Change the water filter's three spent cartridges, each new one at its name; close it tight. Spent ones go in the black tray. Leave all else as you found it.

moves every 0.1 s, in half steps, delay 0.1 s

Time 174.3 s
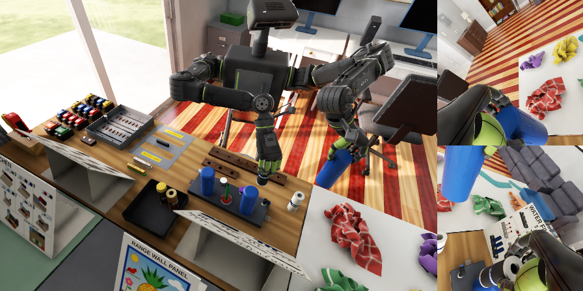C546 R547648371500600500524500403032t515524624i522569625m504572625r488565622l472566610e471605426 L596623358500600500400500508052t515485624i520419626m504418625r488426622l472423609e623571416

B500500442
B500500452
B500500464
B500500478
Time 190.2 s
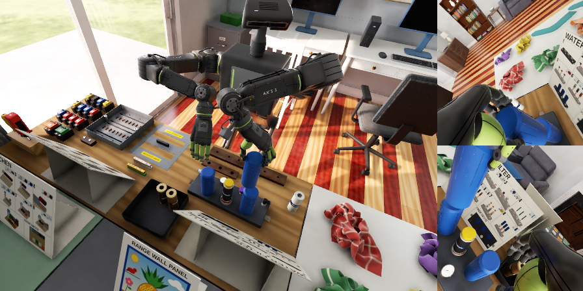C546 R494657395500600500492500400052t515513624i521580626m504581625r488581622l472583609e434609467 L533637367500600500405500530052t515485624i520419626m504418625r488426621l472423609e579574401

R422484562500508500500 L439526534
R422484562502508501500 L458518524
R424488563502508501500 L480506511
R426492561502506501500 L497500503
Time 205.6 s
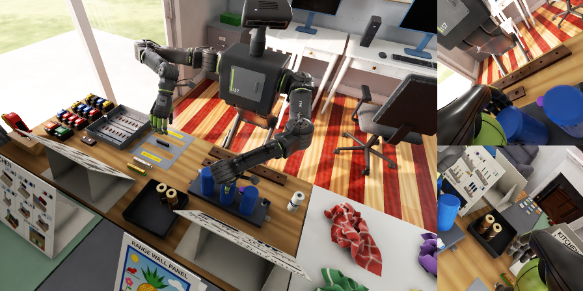C546 R454655425500600500479500402052t515513624i521580626m504581625r488581622l472583609e418614514 L519683375501600499483499402067t515494624i521413625m504413625r487414622l472411609e574622385

Re500500500 L505494503499382502500e615492487
L503496503501382502500
L499496504501386504500e608480506
L499496502499394504500
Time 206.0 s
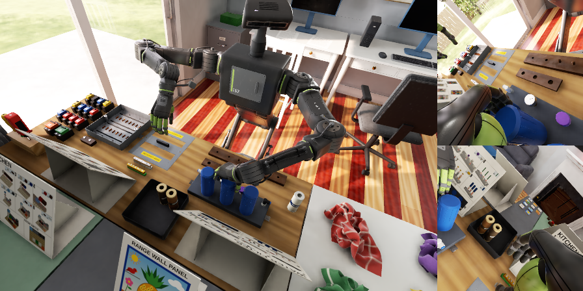C546 R455655425500600500479500402052t515513624i521580626m504581625r488581622l472583609e418614514 L520683375502600499565498424067t515494624i521412625m504413625r487412622l472410609e598621383

L499496502499402504500
L498494501501418504500e543460511
L497496503501438504500e520452509
L499498502499450502500e502444509
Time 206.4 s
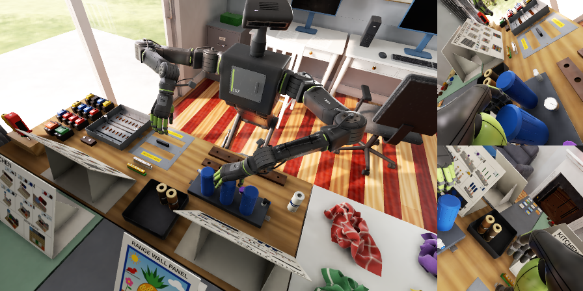C546 R455655425499600500479500402052t515513624i521580626m504581625r488581622l472583609e418614514 L519682375501600499598499482067t515494624i521412625m504413625r487412622l472410609e613614385

L499498502500452500500
L499496502500452500500e487448509
L501498504500450500500e493478504
L501498504500450500500e505512497
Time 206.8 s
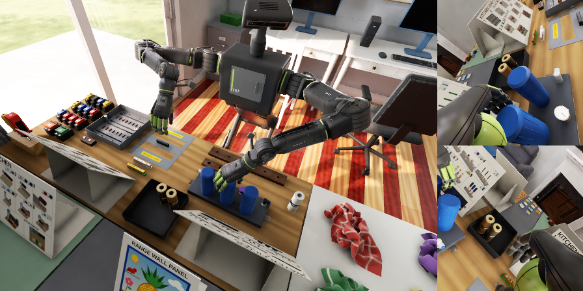C546 R455655425500600500479500402052t515513624i521580626m504581625r488581622l472583609e418614514 L519682376501600499598499518067t515494624i521412625m504413625r487412622l472410609e612602387

L500498500499448502500e510538492
L501498498499448502500e506546491
L501500498500440500500e492550490
L501498498500418500500
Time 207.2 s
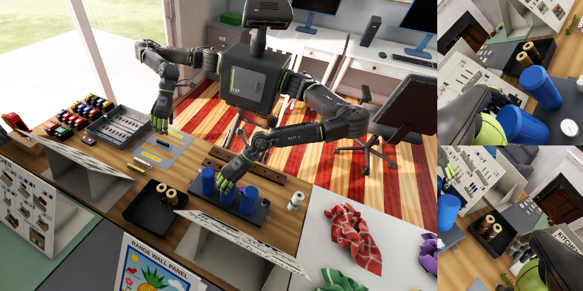C546 R455655425500600500479500402052t515513624i521580626m504581625r488581622l472583609e418614514 L519682376501600499584500554067t515494624i521412625m504413625r487412622l472410609e613608386

L498498499499400502500
L496496499498390501500
L498498499498386499500e390508494
L500498500500382500500e385496503
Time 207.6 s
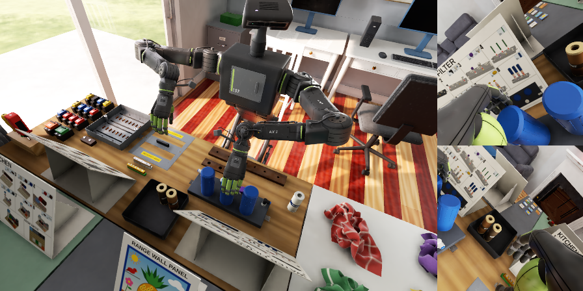C546 R455655425499600500479500402052t515513624i521580626m504581625r488581622l472583609e418614514 L518682375500600499523501597067t515494624i521412625m504413625r487412622l472410609e601614383

L502500499500382500500
L504500501500384500500e403500516
L504500501502384499500e404466526
L502496499500382500500e416472528
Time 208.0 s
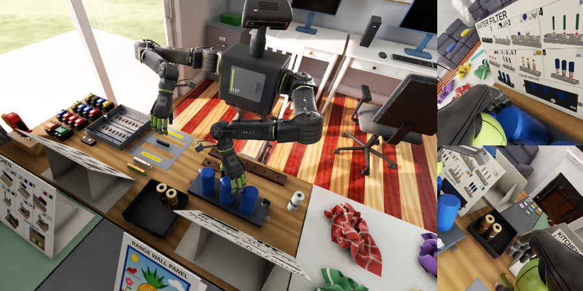C546 R454655425500600500479500402052t515513624i521580626m504581625r488581622l472583609e418614514 L519683375500600499440501580067t515494624i521412625m504413625r487412622l473410609e579614384

L502494499500394500500e439498521
L504498501502438501500
L504500501500480500500
hold
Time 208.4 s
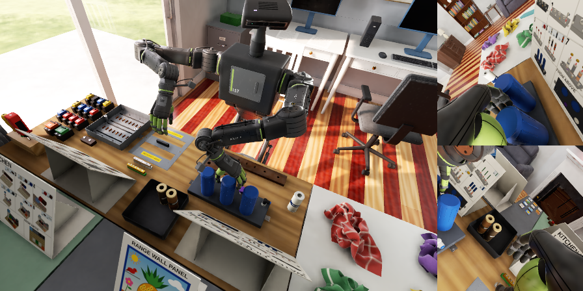C546 R454655425500600500479500402052t515513624i521580626m504581625r488581622l472583609e418614513 L519682374501600499405501530067t515494624i521412625m504413625r487412622l472410609e566612389

hold
Lt500494500i500505500m500505500r500505500l500504500
Ll500504500
Li500505500m500505500r500505500l500503500
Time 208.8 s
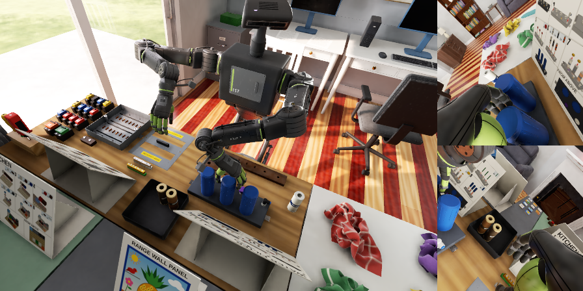C546 R455655425500600500479500402052t515513624i521580626m504581625r488581622l472583609e418614514 L519682374501600499405501530062t516492624i521415625m504415625r487414622l473413610e566612389

Lt499495500i500505500m500505500r500505500l499499499
Lt500491500m500502500r500505500l499503498
Lt501478497i500510499m500505499
L502496501502510501500t502468493i499514498m500507498
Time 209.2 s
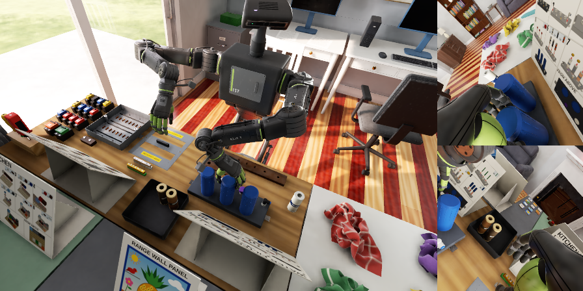C546 R454655425500600500479500402052t515513624i521580626m504581625r488581622l472583609e418614514 L519682374501600499405501530055t515488625i521419625m504418626r487421622l473419611e566612389

L502496501502554501500t502473494i499513498e518478496
L502494501501596502500t501476495i499514498m501510498r500504500l500503500
L504494501501614502500t500481497i500511499m501508499
L504494501499618502500t500485498i500509499m501506499r500503500e571466488
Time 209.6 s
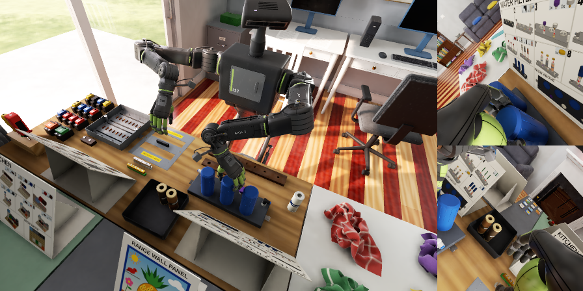C546 R454655425500600500479500402052t515513624i521580626m504581625r488581622l472583609e418614514 L518682374500600500430500572052t516486624i520419625m503418625r487423622l473422609e570608388

L503494503498618501500t499489499i500506500m501505500
L503494503498618499500t498491499i500505500m501503500e593478491
L503496503500618500500t498493500i500503500
L503496503499616502500t498494499e608494499
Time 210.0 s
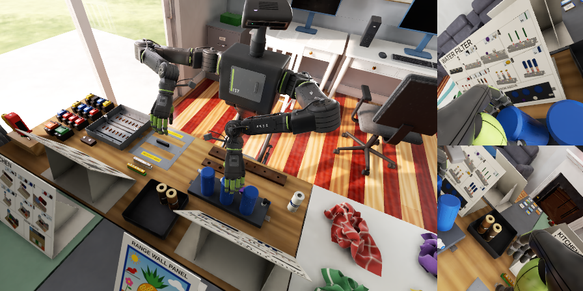C546 R455655425500600500479500402052t515513624i521580626m504581625r488581622l472583609e418614513 L518683375501600500512500599054t516488624i521420626m504419626r487425622l473423609e588602385

L506496502499610502500
L506496502499602502500t498491499i500504499e576492510
L504496501499584502500t498490499i500505499m500504499
L504496501499560502500t498489499i500506499m500505499e516474510
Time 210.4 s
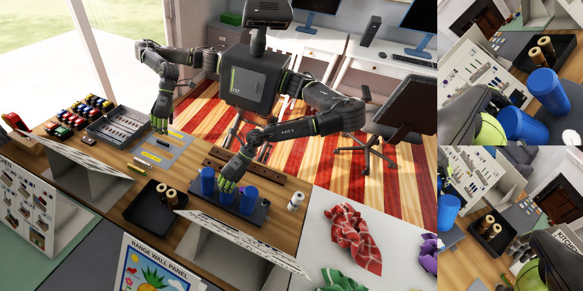C546 R455655425500600500479500402052t515513624i521580626m504581625r488581622l472583609e418614514 L519683376500600500579500561054t516487624i521419625m504418626r487425622l473423609e607601386

L504494501499548502500
L502494501500544500500t498491499
L502494499500544500500e506506500
L502494499499546502500e527548491
